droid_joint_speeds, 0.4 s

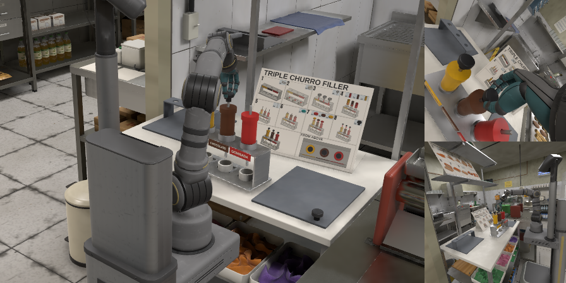R joints -73 -9 -44 94 -20 57 24, 454 153 281, 0 0 -100, 99 15 0, 25, tips 13 21 104, 20 59 105, 5 58 105. Torso joints 502. Base. Camera -981 -808 890, 74 53 -41, 59 -81 3

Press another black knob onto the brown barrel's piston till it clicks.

[0.01, 0.01, 0.00, 0.01, 0.01, -0.02, 0.00, 0.87, -0.002, -0.028, 0.012, 0.003, 0.013, 0.005, 0.001, 0.013, 0.006, -0.001, 0.000, 0.000, 0.000]
